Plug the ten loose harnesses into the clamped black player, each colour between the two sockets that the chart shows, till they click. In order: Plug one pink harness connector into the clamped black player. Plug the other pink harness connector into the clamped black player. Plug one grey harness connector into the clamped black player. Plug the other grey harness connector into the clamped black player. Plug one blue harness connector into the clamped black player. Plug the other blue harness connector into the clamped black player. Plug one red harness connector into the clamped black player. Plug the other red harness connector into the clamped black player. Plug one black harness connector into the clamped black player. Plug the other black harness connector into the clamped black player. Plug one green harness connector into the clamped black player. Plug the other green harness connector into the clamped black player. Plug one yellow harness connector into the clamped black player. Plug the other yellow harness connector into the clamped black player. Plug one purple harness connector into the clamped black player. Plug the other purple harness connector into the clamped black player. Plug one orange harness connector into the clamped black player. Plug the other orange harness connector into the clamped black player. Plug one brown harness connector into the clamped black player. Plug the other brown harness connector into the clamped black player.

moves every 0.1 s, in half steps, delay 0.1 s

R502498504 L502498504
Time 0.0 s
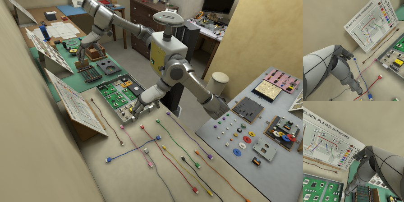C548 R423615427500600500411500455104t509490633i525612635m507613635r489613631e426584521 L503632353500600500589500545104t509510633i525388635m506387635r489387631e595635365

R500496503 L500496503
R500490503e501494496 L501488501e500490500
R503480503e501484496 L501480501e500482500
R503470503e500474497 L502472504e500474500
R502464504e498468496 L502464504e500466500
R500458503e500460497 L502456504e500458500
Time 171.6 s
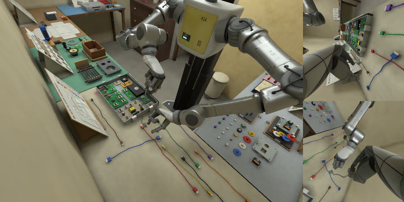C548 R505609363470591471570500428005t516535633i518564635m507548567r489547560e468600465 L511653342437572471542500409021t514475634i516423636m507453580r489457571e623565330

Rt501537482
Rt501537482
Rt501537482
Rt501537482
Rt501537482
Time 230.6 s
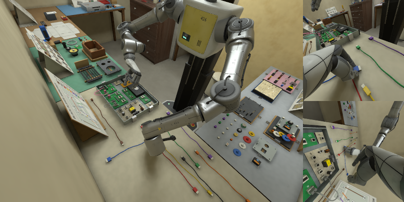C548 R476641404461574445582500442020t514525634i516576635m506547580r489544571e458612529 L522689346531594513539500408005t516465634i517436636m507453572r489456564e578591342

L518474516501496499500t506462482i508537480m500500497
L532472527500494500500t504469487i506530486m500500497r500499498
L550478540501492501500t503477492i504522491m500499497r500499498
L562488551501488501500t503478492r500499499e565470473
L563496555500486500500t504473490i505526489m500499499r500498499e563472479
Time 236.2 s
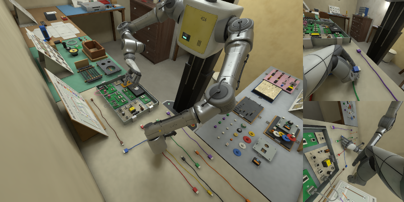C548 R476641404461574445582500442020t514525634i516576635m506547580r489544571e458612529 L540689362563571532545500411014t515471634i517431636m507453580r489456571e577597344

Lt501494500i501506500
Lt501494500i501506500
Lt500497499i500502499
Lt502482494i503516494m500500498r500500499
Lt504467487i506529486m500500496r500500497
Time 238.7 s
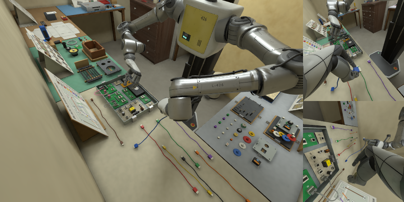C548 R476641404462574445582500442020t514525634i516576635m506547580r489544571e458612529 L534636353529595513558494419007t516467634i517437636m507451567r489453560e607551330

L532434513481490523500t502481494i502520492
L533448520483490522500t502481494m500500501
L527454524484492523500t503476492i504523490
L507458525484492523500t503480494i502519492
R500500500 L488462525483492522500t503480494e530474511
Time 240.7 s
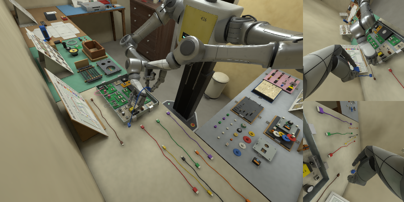C548 R485653374460572443582500442020t514525634i516576635m506547580r489544571e467623500 L505604363473591468577500436006t516466634i522437636m507451566r489453559e617538333

L500498503t503481494i499520492m500501501
R497500503
L499498504
hold
hold
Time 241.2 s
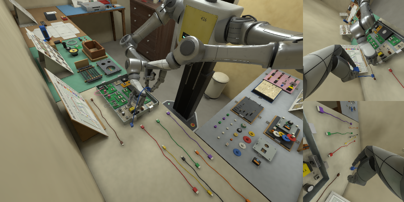C548 R484653374460572443582500442020t514525634i516576635m506547580r489544571e467623500 L505604363473591468577500436007t516467634i517437635m507452567r489453559e617538333

hold
hold
hold
hold
hold
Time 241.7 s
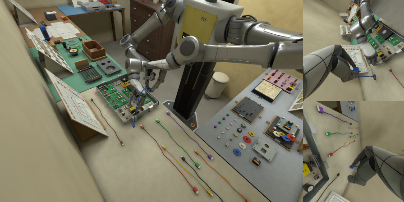C548 R485653374460572443582500442020t514525634i516576635m506547580r489544571e467623500 L505604363473591468577500436007t516467634i517437635m507452567r489453559e617538333

hold
hold
hold
hold
hold
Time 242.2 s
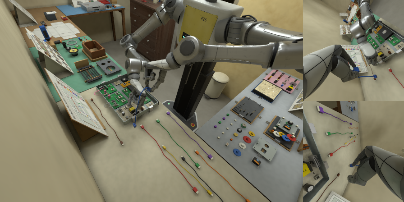C548 R485653374460572443582500442020t514525634i516576635m506547580r489544571e467623500 L505604363473591468577500436007t516467634i517437635m507452567r489453559e617538333

hold
hold
hold
hold
hold
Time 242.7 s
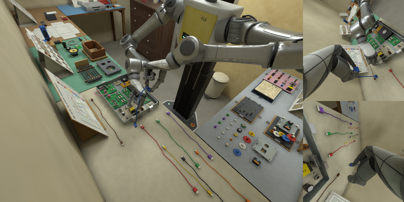C548 R485653374460572443582500442020t514525634i516576635m506547580r489544571e467623500 L505604363473591468577500436007t516467634i517437635m507452567r489453559e617538333

hold
hold
hold
hold
hold
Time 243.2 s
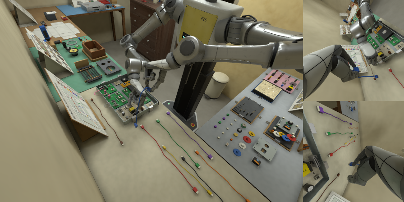C548 R485653374460572443582500442020t514525634i516576635m506547580r489544571e467623500 L505604363473591468577500436007t516467634i517437635m507452567r489453559e617538333

hold
hold
hold
hold
hold
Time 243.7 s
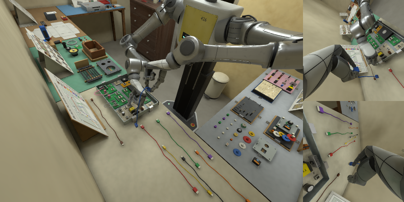C548 R485653374460572443582500442020t514525634i516576635m506547580r489544571e467623500 L505604363473591468577500436007t516467634i517437635m507452567r489453559e617538333

hold
hold
hold
hold
hold
hold
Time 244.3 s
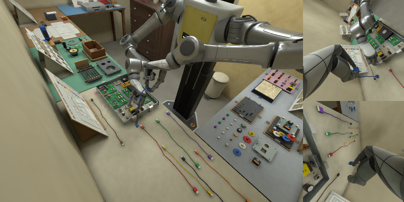C548 R485653374460572443582500442020t514525634i516576635m506547580r489544571e467623500 L505604363473591468577500436007t516467634i517437635m507452567r489453559e617538333

hold
hold
hold
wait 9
R514504491499510501500
R529512475497520503500
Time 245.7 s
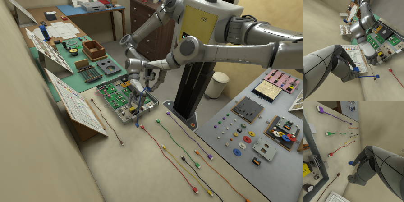C548 R485653373458572444580500440021t514525634i516576635m506547580r489544571e469625499 L505604363473591468577500436007t516467634i517437635m507452567r489453559e617538333

R543516458497528503500
R550520448496534504500 Lt503481494m500500501r500500501
R550522445495536506500
R544522448495534506500
R528520455496528504500
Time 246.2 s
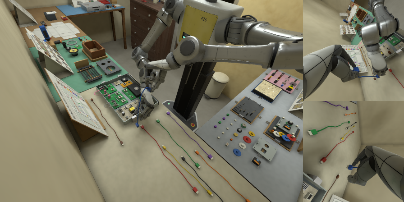C548 R495658361444569455562500422021t514525634i516576635m506547580r489544571e487638487 L505604363473591468577500436007t516467634i517437635m507452568r489453560e617538333

R510518460497518503500
R492516471497510503500
R481510480 Lt502481494
R480506487
R485502492 Lt502481494
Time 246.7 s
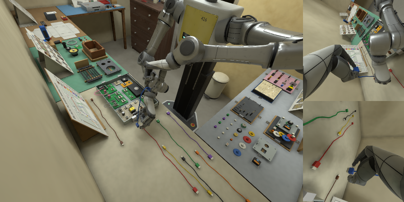C548 R494663353437568462552500415021t514525634i516576635m506547580r489544571e500641477 L505605363473591468577500436007t516467634i517437635m507452568r489453560e617538333

R493500496 L502498504t502481494
Lt502481494
Lt502481494
Rt500501500i500499500 Lt502481494
Rt501504500i500495500 Lt502481494
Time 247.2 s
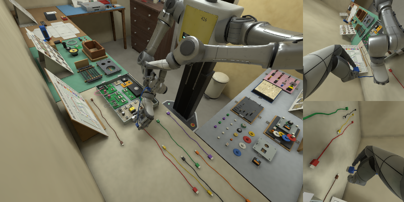C548 R493663351437567461553500415021t514525634i516576635m506547580r489544571e499641476 L505605363473591468577500436007t516467634i517437635m507452568r489453560e617538333

Lt502481494
Rt501504501i500495500 Lt502481494
Ri500495500 Lt502481494
Rt501503500i500495500 Lt502481494
Rt501505500i500495500 Lt502481494
